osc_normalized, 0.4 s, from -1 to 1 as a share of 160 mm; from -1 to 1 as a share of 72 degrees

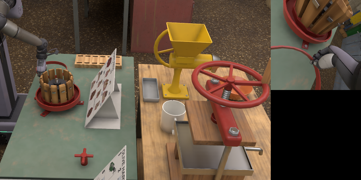R 321 -370 69, 2 23 -97, -9 -97 -23, 0, tips 14 36 104, 17 45 104, 5 45 105, -10 41 103. Base. Camera 756 -2003 1225, 6 79 -60, 100 -3 6

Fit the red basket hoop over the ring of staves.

[0.201, -0.009, 0.498, 0.007, -0.001, -0.002, 1.00, 0.000, 0.000, 0.000, 0.000, 0.000, 0.000, 0.000, 0.000, 0.000, 0.000, 0.000, 0.000, 0.000, 0.000, 0.000]
